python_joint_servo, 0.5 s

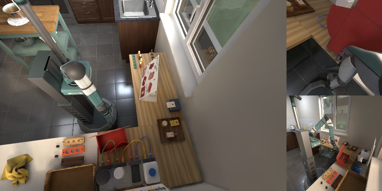R joints 49 39 134 -11 31, 330 -260 893, 7 39 -92, 25 -90 -36, 34, tips 15 13 110, 15 80 110, 6 44 74. Torso joints 746. Base. Camera 512 -613 2037, 8 44 -89, 100 -6 6
arm.servo_j([0.847, 0.677, 2.344, -0.192, 0.536])
arm.gripper.move(0.034)
arm.move_thumb(0.015, 0.013, 0.110)
arm.move_index(0.015, 0.080, 0.110)
arm.move_middle(0.006, 0.044, 0.074)
torso.move(0.746)
base.move(0.000, 0.000, 0.000)

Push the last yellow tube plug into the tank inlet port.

arm.servo_j([0.916, 0.945, 2.374, -0.735, 0.522])
arm.move_thumb(0.016, 0.012, 0.109)
arm.move_index(0.015, 0.081, 0.110)
